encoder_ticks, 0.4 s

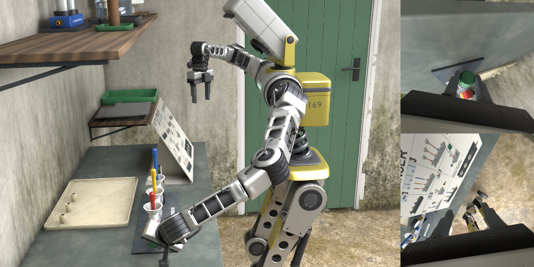R joints 110 69 -89 127 -72 101 106, 327 -261 1088, 0 0 -100, -72 -69 0, 66. L joints 37 65 -57 55 139 -63 -141, 471 427 828, 39 -67 -63, 87 4 49, 33. Torso joints 438. Base. Camera 310 1530 1529, 1 -95 -32, -100 0 -3
3295,2835,1037,3489,1225,3199,3249,66,2466,2783,1404,2674,3632,1331,447,33,438,0,0,2048

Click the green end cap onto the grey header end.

3295,2835,1037,3489,1225,3199,3248,66,2466,2785,1405,2675,3630,1334,444,68,438,0,0,2049
